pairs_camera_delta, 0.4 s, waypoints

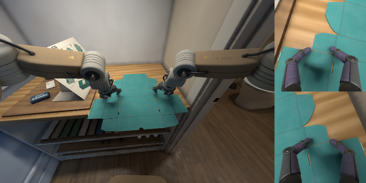R 159 6 599, 1 27 96, 97 22 -7, 53, tips 0 -35 146, 0 35 146. L -161 23 578, -8 28 96, 94 -30 17, 54, tips 0 36 146, 0 -35 147. Base. Head 1 40. Camera 413, 0 -76 -65

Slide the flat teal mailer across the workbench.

R: position x=+0 y=-1 z=-7 rotation rx=-0.9 ry=+0.0 rz=+0.3 grip=+1 thumb thumb_x=+0 thumb_y=+0 thumb_z=+0 index index_x=+0 index_y=+0 index_z=+0 | L: position x=+0 y=-6 z=+1 rotation rx=-0.2 ry=+0.4 rz=-0.2 grip=-1 thumb thumb_x=+0 thumb_y=-1 thumb_z=+0 index index_x=+0 index_y=+1 index_z=+0 | base forward=+0 left=+0 turn_left=+0.0 | head pan=-0.1 tilt=+0.1
